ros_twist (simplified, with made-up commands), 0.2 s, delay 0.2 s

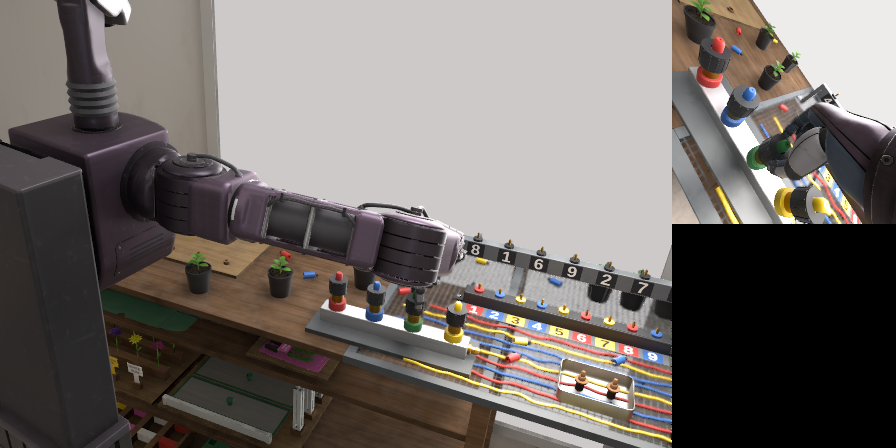R 456 -364 114, -1 -1 -100, 85 53 -1, 19, tips 12 17 104, 13 60 106, 6 37 56, -8 34 51, -18 33 46. Base. Camera -483 -734 773, 77 46 -45, 53 -84 5

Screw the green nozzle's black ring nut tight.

twist: {linear: {x: 0.001, y: 0.006, z: 0.000}, angular: {x: 0.02, y: 0.00, z: -1.25}}
gripper: {position: 0.004}
thumb: {thumb_x: 0.005, thumb_y: 0.005, thumb_z: -0.001}
index: {index_x: 0.000, index_y: 0.000, index_z: 0.000}
middle: {middle_x: 0.000, middle_y: 0.005, middle_z: -0.010}
ring: {ring_x: -0.005, ring_y: 0.005, ring_z: -0.004}
little: {little_x: 0.000, little_y: 0.000, little_z: 0.000}
cmd_vel: {linear: {x: 0.000, y: 0.000}, angular: {z: 0.00}}
